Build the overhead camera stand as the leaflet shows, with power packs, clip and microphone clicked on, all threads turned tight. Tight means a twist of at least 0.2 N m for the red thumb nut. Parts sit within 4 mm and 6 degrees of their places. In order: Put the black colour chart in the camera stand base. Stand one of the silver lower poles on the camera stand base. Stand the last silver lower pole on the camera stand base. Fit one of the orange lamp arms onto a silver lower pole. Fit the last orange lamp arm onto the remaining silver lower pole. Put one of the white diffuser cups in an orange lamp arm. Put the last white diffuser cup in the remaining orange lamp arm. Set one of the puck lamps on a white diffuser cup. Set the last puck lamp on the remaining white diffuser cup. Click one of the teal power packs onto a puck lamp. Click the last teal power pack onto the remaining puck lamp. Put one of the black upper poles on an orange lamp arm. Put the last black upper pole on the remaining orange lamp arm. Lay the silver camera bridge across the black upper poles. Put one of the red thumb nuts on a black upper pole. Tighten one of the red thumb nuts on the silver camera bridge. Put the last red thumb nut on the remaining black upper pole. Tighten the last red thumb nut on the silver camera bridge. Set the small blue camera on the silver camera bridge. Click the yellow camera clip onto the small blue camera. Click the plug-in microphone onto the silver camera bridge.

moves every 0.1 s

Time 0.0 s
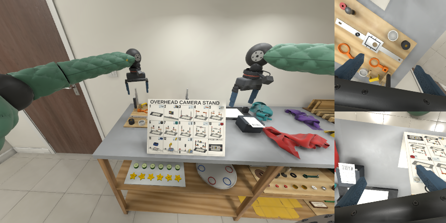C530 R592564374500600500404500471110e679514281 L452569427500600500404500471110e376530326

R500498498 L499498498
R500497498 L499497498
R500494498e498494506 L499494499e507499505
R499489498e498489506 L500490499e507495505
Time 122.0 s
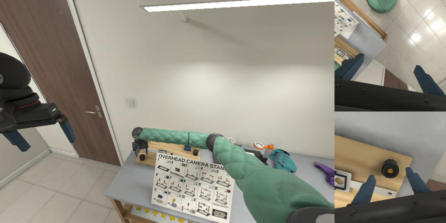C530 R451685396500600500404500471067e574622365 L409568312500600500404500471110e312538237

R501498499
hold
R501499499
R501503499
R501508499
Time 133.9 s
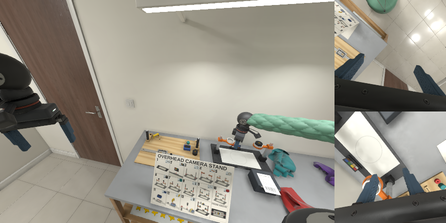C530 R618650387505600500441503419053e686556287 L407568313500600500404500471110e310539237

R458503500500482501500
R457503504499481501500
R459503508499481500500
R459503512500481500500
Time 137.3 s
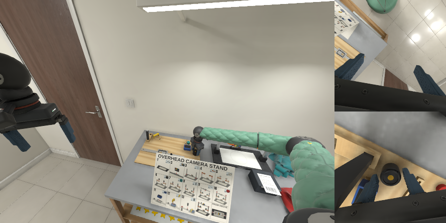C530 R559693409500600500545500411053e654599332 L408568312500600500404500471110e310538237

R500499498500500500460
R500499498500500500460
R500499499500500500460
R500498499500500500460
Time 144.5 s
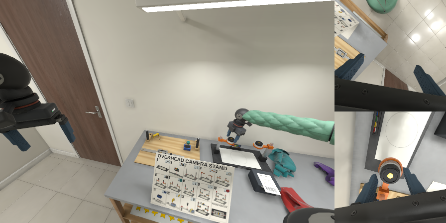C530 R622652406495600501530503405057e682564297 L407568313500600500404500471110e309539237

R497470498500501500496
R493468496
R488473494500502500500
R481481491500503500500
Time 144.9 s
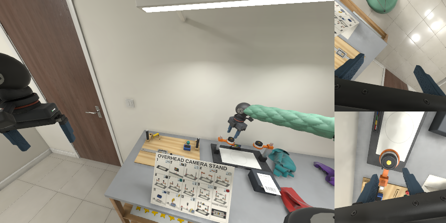C530 R619641405495600501528503404053e683562296 L407568313500600500404500471110e310539237

R476486490500504500500
R469494487500505499500
R463500484499506499500
R457508481499507500500
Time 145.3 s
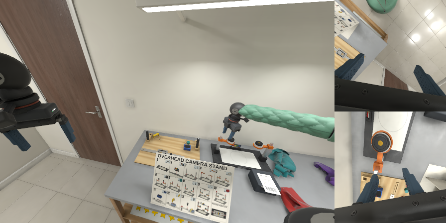C530 R605640400496600501520502402053e682564298 L407568313500600500404500471110e310539237

R452514480499508500500e491514521
R451519480500509499500e489516523
R451521480500509499500e486517527
R453523479499509499500e485519527
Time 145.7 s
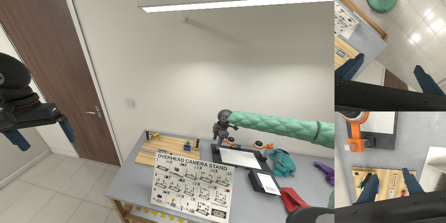C530 R585648392498600501507501400053e679568305 L408568313500600500404500471110e310538237

R452522480499509500500e483523528
R454523480500508500500
R453526480500508499500
R456527481500509499500
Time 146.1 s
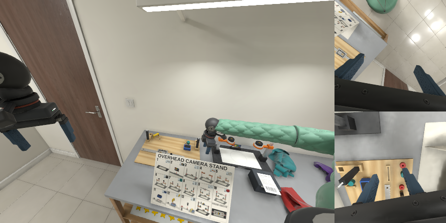C530 R566659384499600501495501400053e672577315 L408568313500600500404500471110e310538237

R458529482499509500500
R462530483499508500500
R466532485500507499500
R472533488500507499500
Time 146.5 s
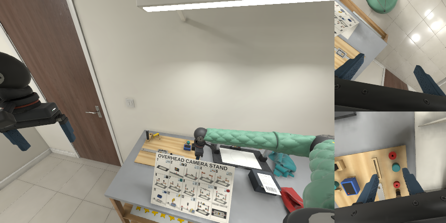C530 R551673378500600500483500401053e664589324 L408568313500600500404500471110e310538237

R480532491500505500500
R487530493500503500500
R492527494500502500500
R496518497
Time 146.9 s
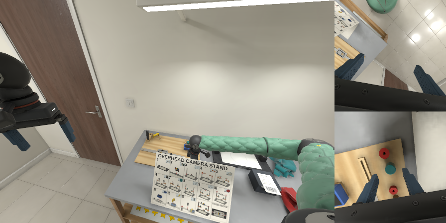C530 R546686375500600499478499402053e659597328 L408568312500600500404500471110e310538237

R498511498
R499505500
hold
hold
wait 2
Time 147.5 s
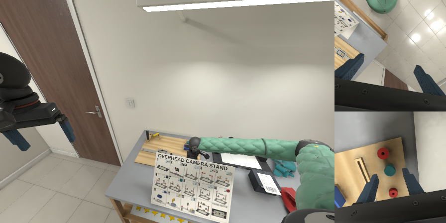C530 R545688375500600500478500402053e658599328 L408568312500600500404500471110e310538237

hold
R501498498
hold
R501499499
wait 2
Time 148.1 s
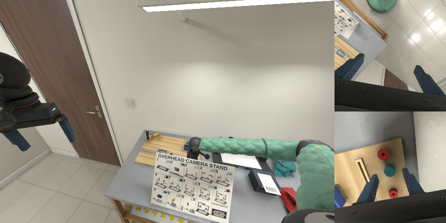C530 R546688375500600500478500402053e658599328 L408568312500600500404500471110e310538237

R500503499
R500508499
R500513498e493505505
R500515498
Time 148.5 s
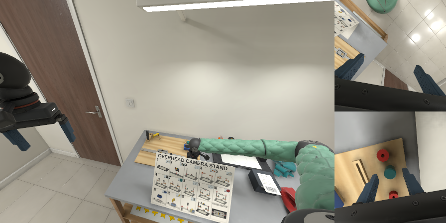C530 R546691375500600500478500402053e657600328 L408568312500600500404500471110e310538237

R500511499
R500507499
R500503499
R500502499
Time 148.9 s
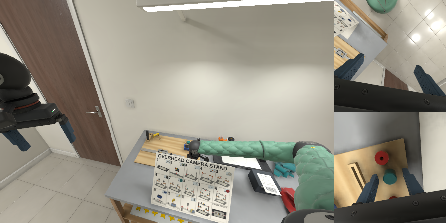C530 R546696375500600500478500402053e656601328 L408568312500600500404500471110e310538237

hold
hold
R500498499501500500460
R500498499501500500460
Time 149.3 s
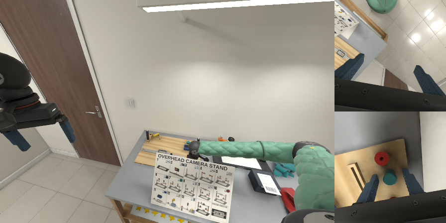C530 R546696375500600500478500402053e656602328 L408568312500600500404500471110e310538237

R500499499500500500460
R500499499500500500466
hold
hold
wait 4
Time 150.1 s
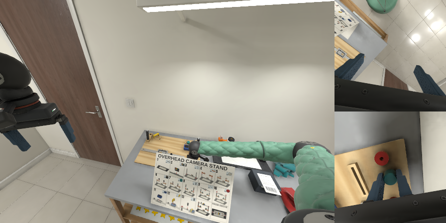C530 R546696375500600500478500402026e656602328 L408568312500600500404500471110e310538237

R500492499
R501484499
R507475500
R515469502
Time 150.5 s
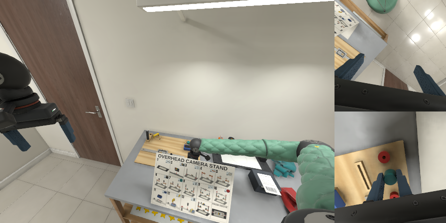C530 R547691375500600500478500402026e658599327 L408568312500600500404500471110e310538237

R524467503
R531468504
R540469506499500499500
R546472507
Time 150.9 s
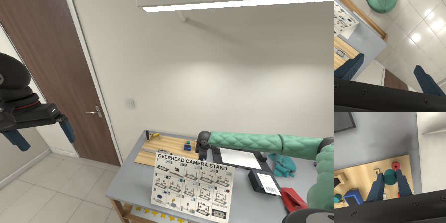C530 R562676378501600500479500402026e667588320 L408568312500600500404500471110e310538237

R550474508
R551475508
R552477507500500499500
R553478507
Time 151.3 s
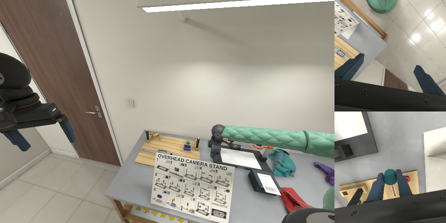C530 R580668381501600499478500402026e676576308 L408568313500600500404500471110e310538237

R554479508
R552480508500501499500
R552479508
R552478508500500499500
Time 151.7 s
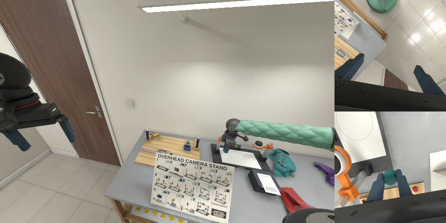C530 R606658386502600499478500403026e683565296 L408568313500600500404500471110e310538237

R552479507500500499500
R554479507
R554479508500500499500
R553479508
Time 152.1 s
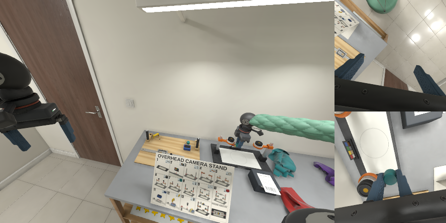C530 R628651390503600499478500402026e686556286 L407568313500600500404500471110e310539237

R553480508500500498500e504494488
R553481507
R553482508
R552486508
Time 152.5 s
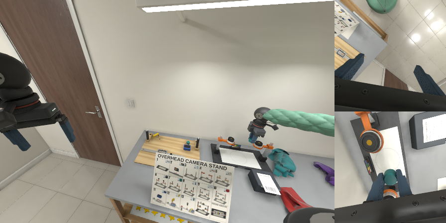C530 R651644393504600499478500402026e688551279 L407568313500600500404500471110e309539237

R547491507
R541497505
R529506503
R519512502
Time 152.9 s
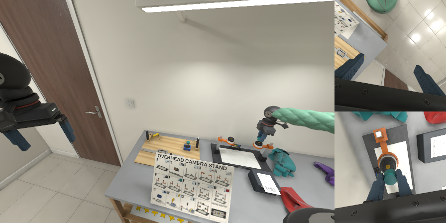C530 R666645396504600499478500402026e688550278 L407568313500600500404500471110e309539237

R509512501
R503508500
hold
hold
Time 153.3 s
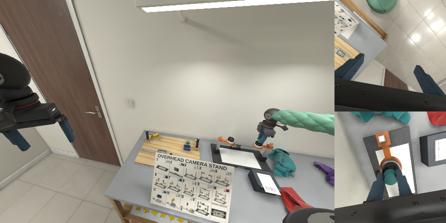C530 R668648396504600499478500402026e688550279 L407568313500600500404500471110e309539237

R499498498
hold
hold
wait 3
R498497498
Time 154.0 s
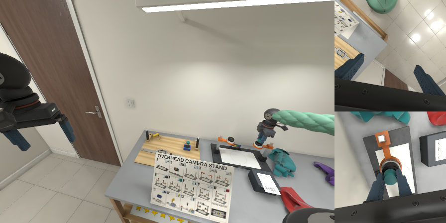C530 R668648396504600499478500402026e688550279 L407568313500600500404500471110e309539237

hold
hold
hold
R500499499
R499500499
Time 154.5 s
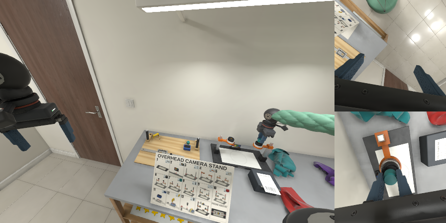C530 R668648396504600499478500402026e688550279 L407568313500600500404500471110e309539237

R499501499
R499501498
R499500498
R499500498
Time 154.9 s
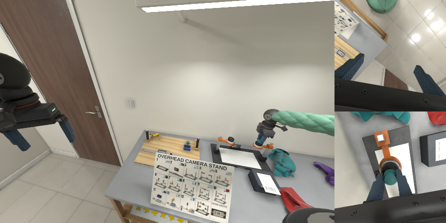C530 R668649396504600499478500402026e688551279 L407568313500600500404500471110e309539237

hold
R500500499
R500500499
R499500499
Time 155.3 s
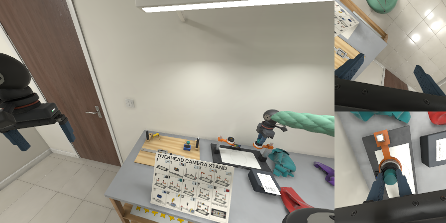C530 R668650396504600499478500402026e688551280 L407568313500600500404500471110e309539237

R499500499
R499501499
hold
hold
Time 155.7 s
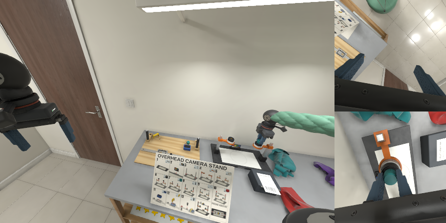C530 R668651397504600499478500402026e688551280 L407568313500600500404500471110e309539237

R500500498
R500502498
R500503498
R500505498
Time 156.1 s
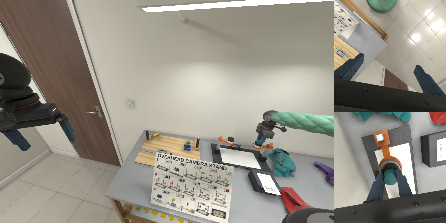C530 R668651397504600499478500402026e688551280 L407568313500600500404500471110e310539238

R500506498
R500507498
R501508498
R501508499
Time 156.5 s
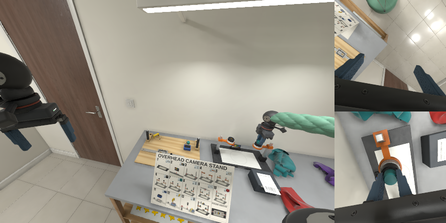C530 R668652397504600499478500402026e688552281 L408568313500600500404500471110e310539238

hold
hold
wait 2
R500503498
R500500498
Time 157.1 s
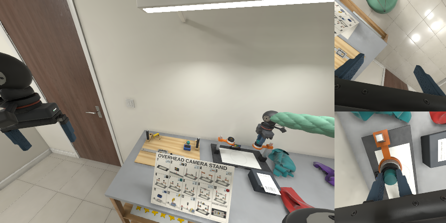C530 R668652397505600499478500402026e688552281 L408568313500600500404500471110e310539238

R500498498
R500497498500500500516
R499497498
hold
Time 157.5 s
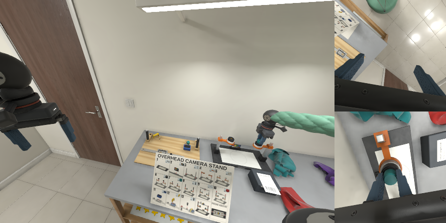C530 R668651397505600499478500402035e688551280 L407568313500600500404500471110e309538238

hold
R499496498
R499491498
R499485499
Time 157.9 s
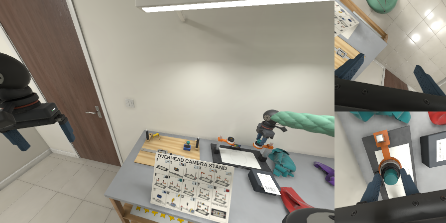C530 R668650396505600499478500402042e688551279 L407568313500600500404500471110e309539237

R496481501
R491481505500500500510
R480486513
R468492520
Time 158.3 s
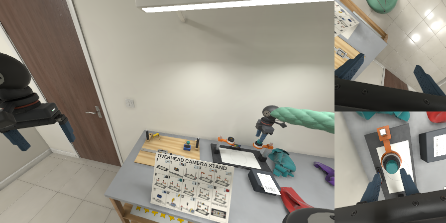C530 R665644398504600499478500402042e687551281 L407568313500600500404500471110e309539237

R459497527
R456501529
R453503531500500501500
R453505530
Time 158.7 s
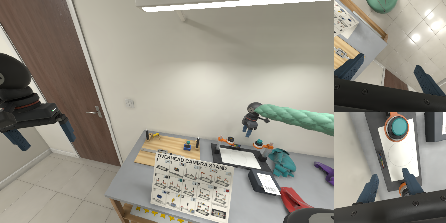C530 R646644412504600499478499402052e683562294 L407568313500600500404500471110e309539237

R455505529e481526542
R453506529
R452505529501500500500
R451508524501500501500
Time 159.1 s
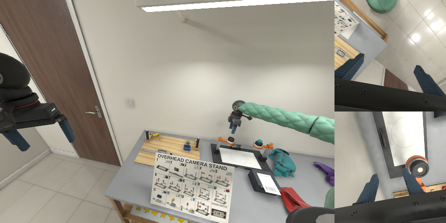C530 R627647424503600499478499403052e676571310 L407568312500600500404500471110e309538237

R448508522
R449507518
R447506514
R445506510
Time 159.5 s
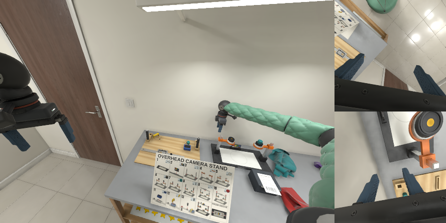C530 R605651433503600499478500403052e666580323 L408568312500600500404500471110e310538236

R445506507500500501500
R444507504e472517529
R447508502e472514528
R449510502501500500500
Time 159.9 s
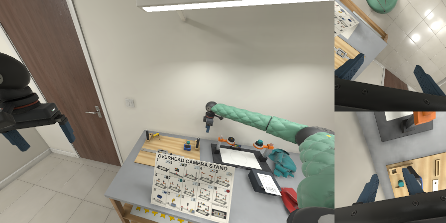C530 R583655435502600499478499403052e657586334 L408568312500600500404500471110e310538236

R453514502
R457516501500500501500
R460519501
R465522501
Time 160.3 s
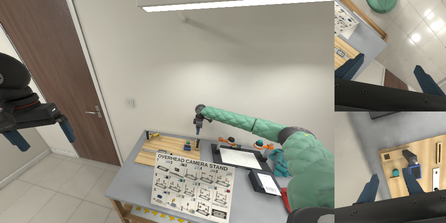C530 R564662436501600499478499403052e647592342 L408568312500600500404500471110e310538236

R470526501
R472531501501500501500
R478534500e477518512
R484535499e479516510
